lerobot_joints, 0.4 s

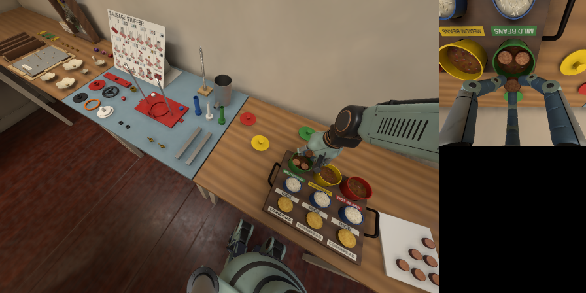R joints -11 6 120 -9 32 -42, 418 67 108, 22 -1 -98, 50 86 10, 25, tips 0 -21 146, 17 10 146, -18 10 146. Torso joints 203. Base. Camera 33 243 613, 42 24 -88, 50 -87 0
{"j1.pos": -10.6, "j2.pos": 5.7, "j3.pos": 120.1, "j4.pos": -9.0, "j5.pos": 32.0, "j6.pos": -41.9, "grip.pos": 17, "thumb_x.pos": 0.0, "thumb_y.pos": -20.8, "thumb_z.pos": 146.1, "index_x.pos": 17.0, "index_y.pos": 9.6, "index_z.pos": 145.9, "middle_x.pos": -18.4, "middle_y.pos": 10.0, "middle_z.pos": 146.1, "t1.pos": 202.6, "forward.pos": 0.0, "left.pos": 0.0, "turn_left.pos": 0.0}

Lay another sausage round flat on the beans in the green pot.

{"j1.pos": -10.2, "j2.pos": 6.2, "j3.pos": 120.8, "j4.pos": -7.4, "j5.pos": 30.3, "j6.pos": -43.7, "grip.pos": 7, "thumb_x.pos": 0.0, "thumb_y.pos": -16.3, "thumb_z.pos": 144.1, "index_x.pos": 10.7, "index_y.pos": 6.4, "index_z.pos": 142.9, "middle_x.pos": -11.4, "middle_y.pos": 6.0, "middle_z.pos": 143.0, "t1.pos": 202.5, "forward.pos": -0.1, "left.pos": -0.1, "turn_left.pos": 0.0}
